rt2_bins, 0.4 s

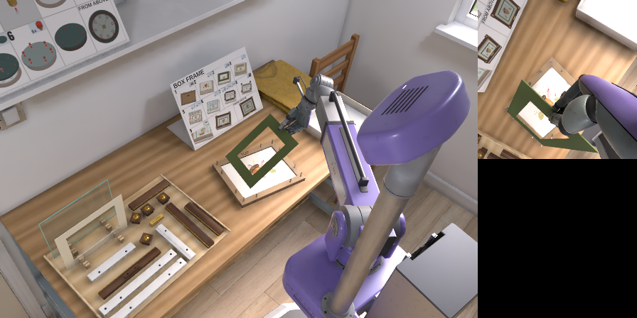R 609 -198 212, 11 85 -51, 12 -52 -85, 0, tips 15 42 122, 21 53 121, 6 52 123, -12 49 119, -27 50 106. Base. Camera -267 744 1390, 52 -44 -73, -59 -80 6

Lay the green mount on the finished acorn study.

0 129 133 97 134 128 125 255 128 128 128 128 128 128 128 128 128 128 128 128 128 128 128 128 128 128
